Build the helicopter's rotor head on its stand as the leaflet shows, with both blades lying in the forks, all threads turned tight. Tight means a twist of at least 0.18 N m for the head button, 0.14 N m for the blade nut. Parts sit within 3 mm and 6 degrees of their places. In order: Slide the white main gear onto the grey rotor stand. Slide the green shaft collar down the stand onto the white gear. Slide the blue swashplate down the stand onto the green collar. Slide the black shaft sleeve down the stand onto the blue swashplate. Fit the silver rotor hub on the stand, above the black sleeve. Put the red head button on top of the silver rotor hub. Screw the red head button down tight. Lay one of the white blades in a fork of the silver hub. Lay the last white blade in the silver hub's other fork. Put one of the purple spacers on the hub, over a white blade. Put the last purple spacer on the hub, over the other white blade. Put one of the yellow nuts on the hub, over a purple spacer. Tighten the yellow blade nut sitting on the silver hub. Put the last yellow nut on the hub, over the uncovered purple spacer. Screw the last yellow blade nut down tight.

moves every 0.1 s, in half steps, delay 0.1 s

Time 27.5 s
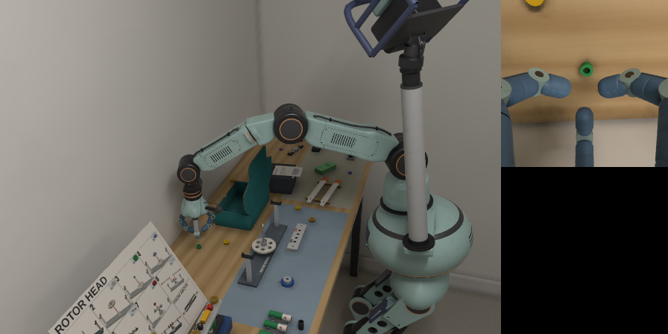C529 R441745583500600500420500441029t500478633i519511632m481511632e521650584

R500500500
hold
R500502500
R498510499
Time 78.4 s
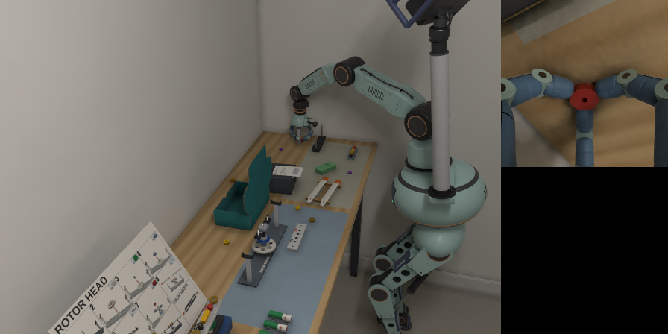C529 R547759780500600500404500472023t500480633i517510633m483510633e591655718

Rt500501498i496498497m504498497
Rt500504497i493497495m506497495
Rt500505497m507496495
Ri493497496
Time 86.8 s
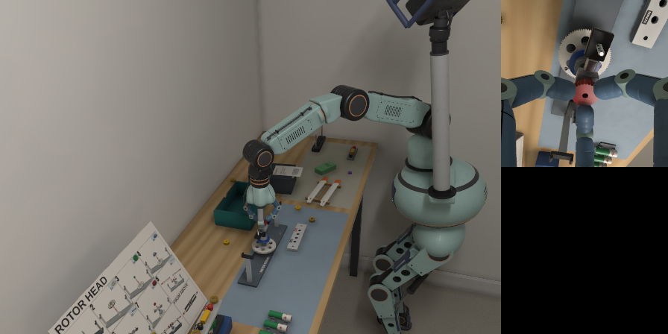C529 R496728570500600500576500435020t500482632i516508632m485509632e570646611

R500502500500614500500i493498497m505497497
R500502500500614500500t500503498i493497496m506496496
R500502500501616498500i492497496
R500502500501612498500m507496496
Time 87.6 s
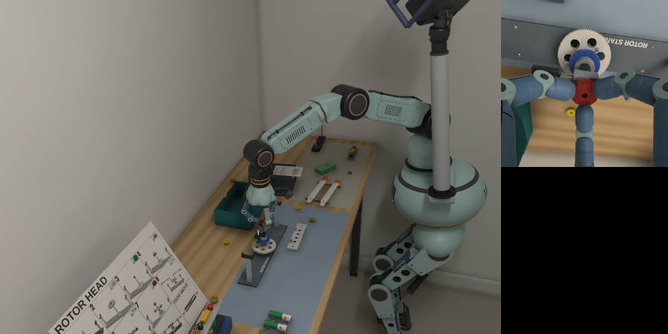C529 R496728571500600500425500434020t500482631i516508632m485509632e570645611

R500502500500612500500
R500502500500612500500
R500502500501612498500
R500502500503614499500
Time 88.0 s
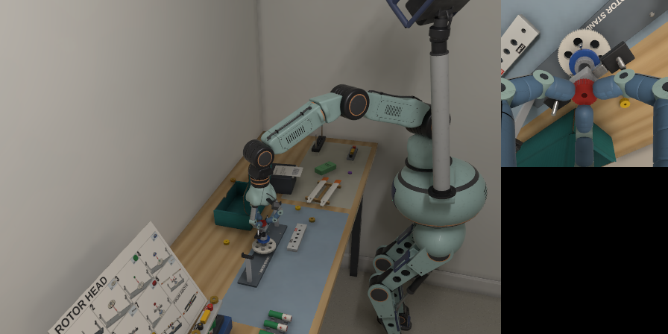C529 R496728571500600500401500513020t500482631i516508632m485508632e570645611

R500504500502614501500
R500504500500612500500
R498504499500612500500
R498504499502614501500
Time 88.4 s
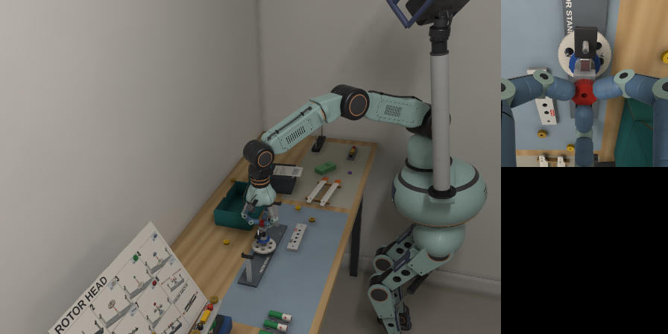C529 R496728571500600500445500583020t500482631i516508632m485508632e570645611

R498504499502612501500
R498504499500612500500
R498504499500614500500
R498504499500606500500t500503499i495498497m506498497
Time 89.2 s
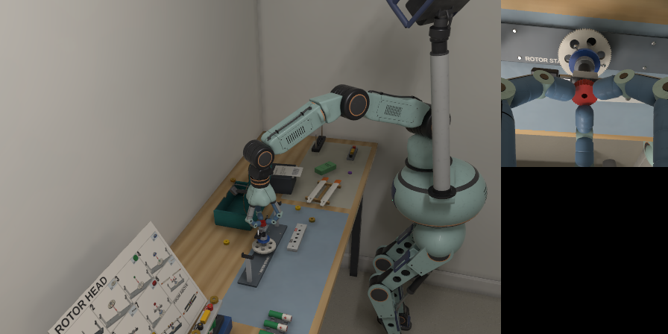C529 R496728570500600500572500570020t500482631i516508632m484509632e570645611

R500500500500384500500t500497500i503502500
R500498500500382500500
R500496500500380500500t500499501i501501501
R500496500498380499500i501501501m499501501
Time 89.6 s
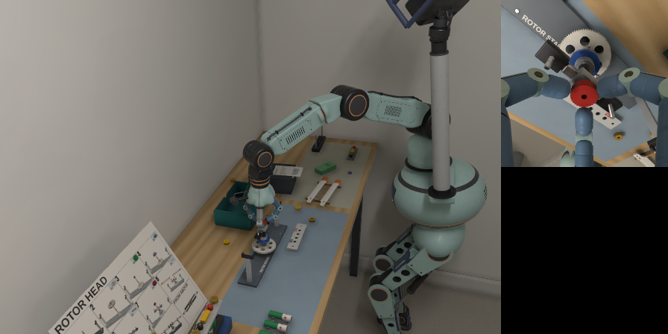C529 R496729570500600500502500600028t500477631i520510632m481511632e570646611

R500498500498382499500
R499500502498380499500i500501500
R500500500500382500500i500501500
R500500500499382502500
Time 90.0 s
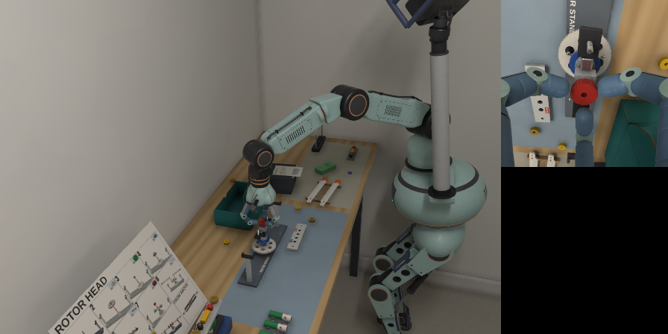C529 R496728571501600500422500563031t500476632i520511633m480512633e570645611

R500500500498380499500
R500500500498380499500
R498500499500382500500
R500500500500380500500
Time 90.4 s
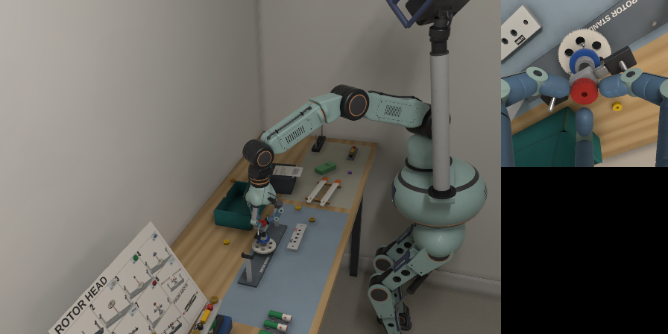C529 R496728571500600500405500469031t500476632i520512633m480512633e570645611

R500500500500380500500
R500500500500382500500
R500500500498378499500
R500500500498380499500
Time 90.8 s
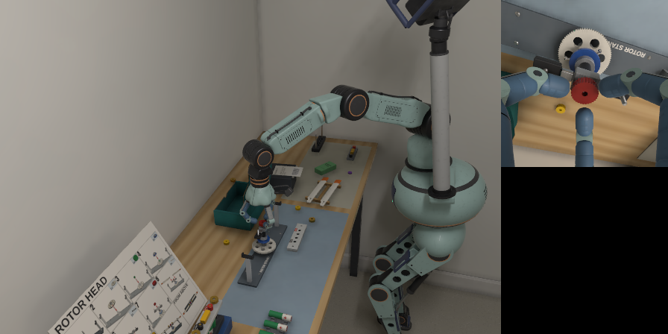C529 R496728571500600501456501410031t500476632i520512633m480512633e570646611

R500500500499382502500
R500500500499382502500
R500500500500380500500
R500500500500382500500
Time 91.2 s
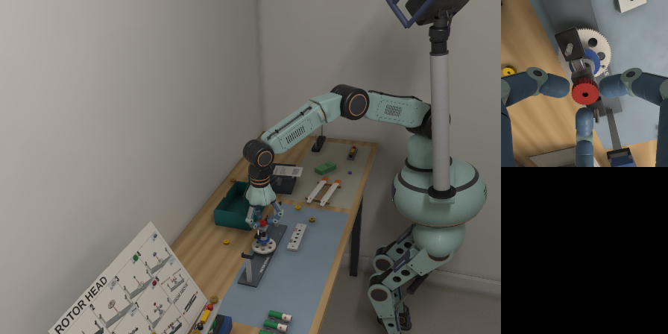C529 R496728571500600500543500410031t500476632i520512633m480512633e570645611

R500502500500382500500
R500502500500380500500t500505500i496498500m505497500
R500504500498380499500
R500504500498390499500i496497500
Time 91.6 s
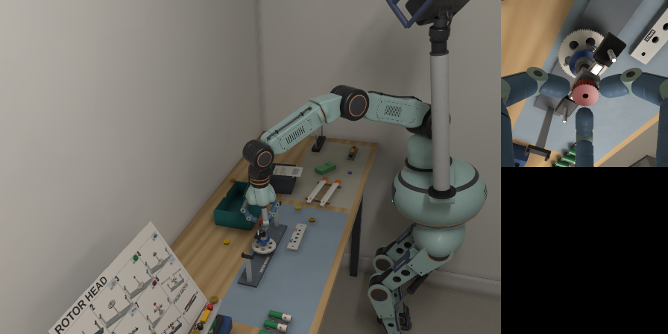C529 R496728571500600501597500478029t500478632i520511633m480511633e570646611

R500502500500430500500t500503501i496497500
Rt500503501i500499500m500500499
Rt500499500i499499499m502500499
Rt500500498i496498497m505498497
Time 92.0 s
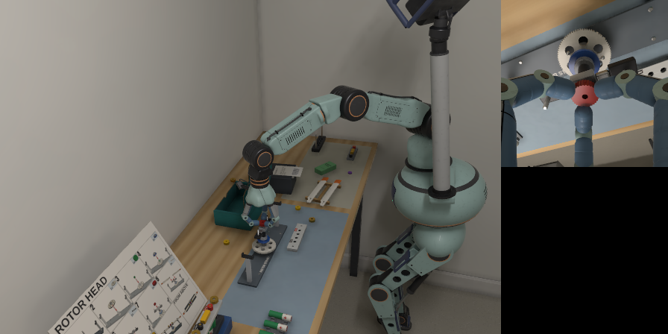C529 R496729570500600501595499530021t500482633i516509633m483509633e570646611

R500502500500508500500t500501498i495497497m507497497
R500500500499550502500t500502498m506498497
R500500500499594502500m505498498
R500502500500612500500i495499498m504497498
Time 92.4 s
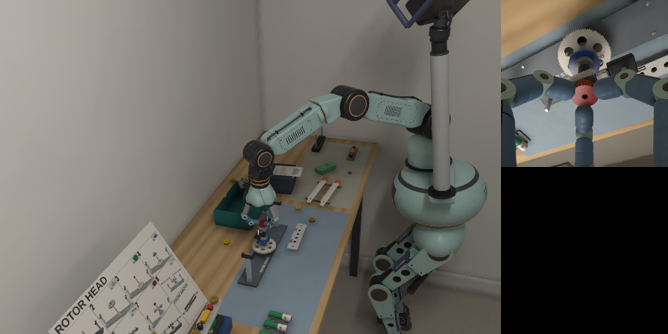C529 R496729570500600500599500514020t500482631i516508632m484509632e570645611

R498502499500620500500
R498502499500620500500
R498502499500618500500m503496498
R498502499501618498500i495500498
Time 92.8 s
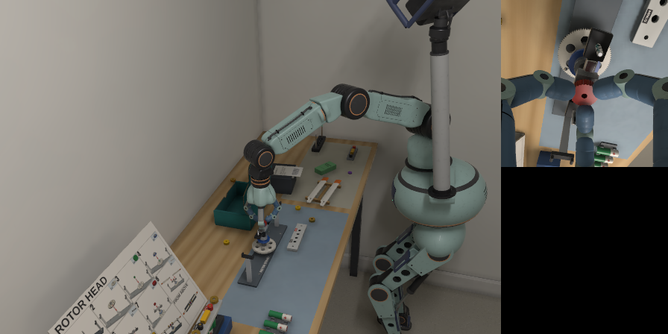C529 R496729570499600500575500434020t500482631i516508632m485509632e570645611

R498502499499618497500
R498504499500620500500m504496498
R498504499500620500500
R498504499500618500500t500503499i494498497m505495497
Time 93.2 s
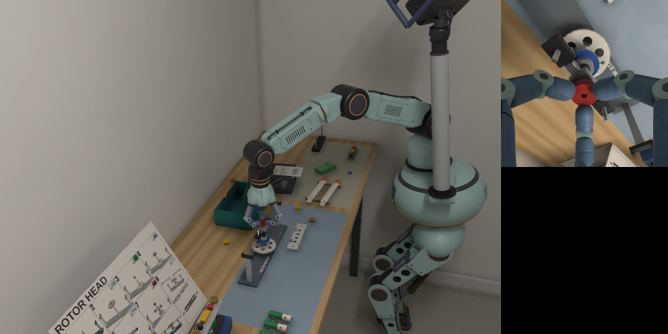C529 R496729570500600500495500400020t500482631i515508632m485509632e570645611

R499504502501620498500
R499504502501618498500t500504498i493498497m506495496
R500504500500618500500
R500504500500616500500
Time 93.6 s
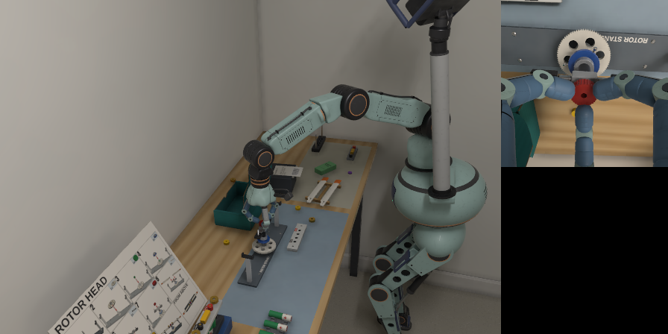C529 R496729570500600500419500441020t500481631i515509632m485509632e570645611

R500504500500620500500
R500504500501618498500
R500504500501620498500
R500504500500618500500
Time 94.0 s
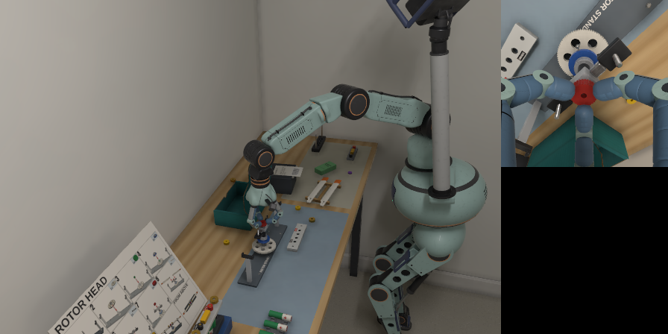C529 R496729570500600500403500526020t500481631i515509632m484508632e570645611

R500504500500616500500
R501504498500620500500
R501504498500620500500
R501504498500618500500
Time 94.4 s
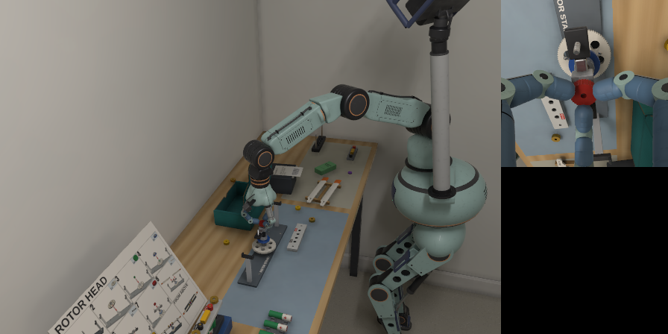C529 R496729571500600500459500591020t500481631i515509632m484508632e570645611

R501504498500618500500i494497497m506494496
R499504497501618498500
R499504497499612497500t500503499i495498498m504495497
R499504497500576500500t500501499i498499499m502498499
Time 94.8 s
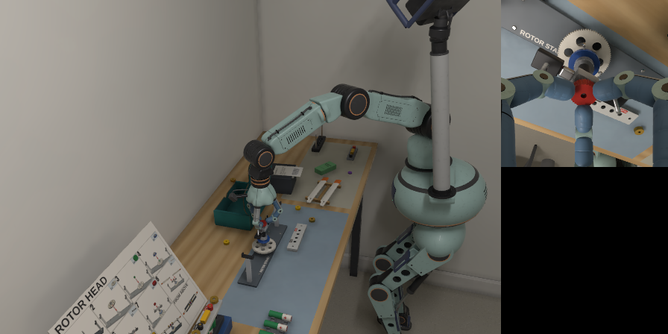C529 R496729571500600500545500589020t500481631i515509632m484508632e570645611

R499504497500526500500t500499500i501500500m499500500
R499504497500462500500t500496500i503502500m497502500
R499504497499408502500t500495500i504502500m496502500
R499502497499382502500t500497500
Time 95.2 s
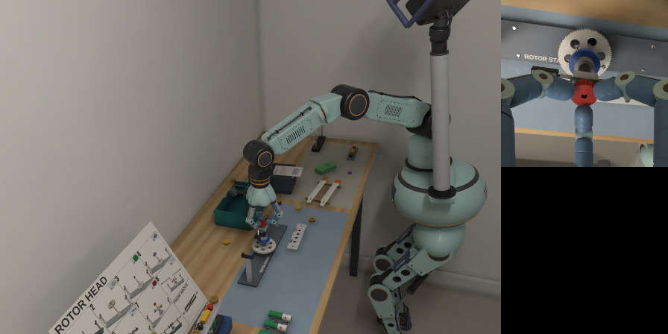C529 R496729570500600500563500578022t500480631i516510632m483509632e570645611

R500496500500382500500
R500496500500382500500m499501500
R500498500500380500500t500500501i501501501
R500498500500380500500
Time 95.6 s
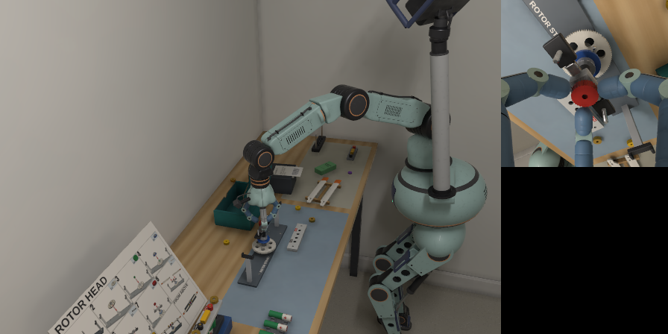C529 R496729570500600500479500598029t500477631i519511632m480511632e570645611

R500498500499382502500t500499501m500501500
R500500500497382501500i501500500
R500500500500380500500
R500500500500382500500
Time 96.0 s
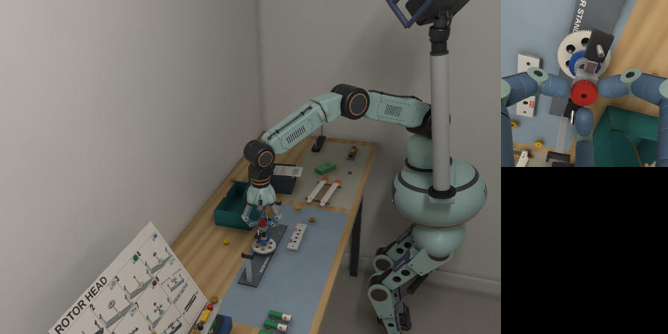C529 R496728570499600499410500544030t500477632i520512633m480511632e570645611

R500500500500382500500
R500500500500382500500
R500500500500380500500
R500500500499378502500
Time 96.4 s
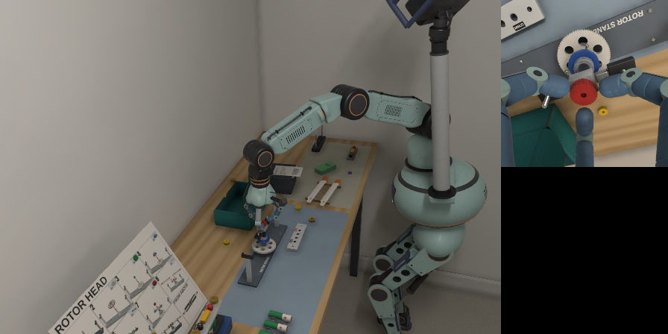C529 R496728570500600500409500459031t500476633i520512632m480512632e570645611

R500500500499382502500
R500500500500380500500
R500502500500382500500
R500500500500380500500
